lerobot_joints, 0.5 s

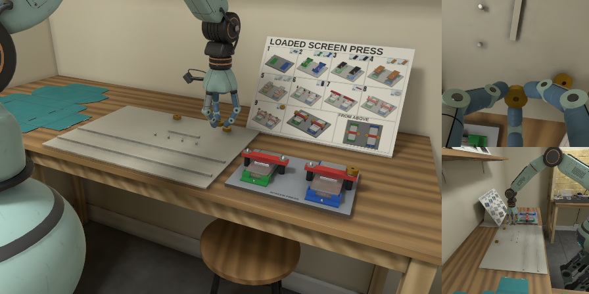R joints 11 45 84 2 44 8, 557 -108 66, 0 0 -100, 94 -35 0, 21, tips 0 -17 146, 16 10 146, -17 9 146. Torso joints 289. Base. Camera -289 -496 424, 83 37 -42, 42 -91 3
{"j1.pos": 10.7, "j2.pos": 45.0, "j3.pos": 83.6, "j4.pos": 1.7, "j5.pos": 44.4, "j6.pos": 8.4, "grip.pos": 15, "thumb_x.pos": 0.0, "thumb_y.pos": -17.5, "thumb_z.pos": 146.3, "index_x.pos": 15.8, "index_y.pos": 10.0, "index_z.pos": 145.9, "middle_x.pos": -17.1, "middle_y.pos": 9.2, "middle_z.pos": 145.7, "t1.pos": 289.3, "forward.pos": 0.0, "left.pos": 0.0, "turn_left.pos": 0.0}

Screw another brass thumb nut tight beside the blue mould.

{"j1.pos": 19.6, "j2.pos": 40.9, "j3.pos": 86.1, "j4.pos": 2.8, "j5.pos": 46.2, "j6.pos": -45.8, "grip.pos": 4, "thumb_x.pos": 0.0, "thumb_y.pos": -7.8, "thumb_z.pos": 142.3, "index_x.pos": 3.3, "index_y.pos": 2.2, "index_z.pos": 139.6, "middle_x.pos": -4.7, "middle_y.pos": 2.1, "middle_z.pos": 139.6, "t1.pos": 289.4, "forward.pos": 0.0, "left.pos": 0.0, "turn_left.pos": 0.0}
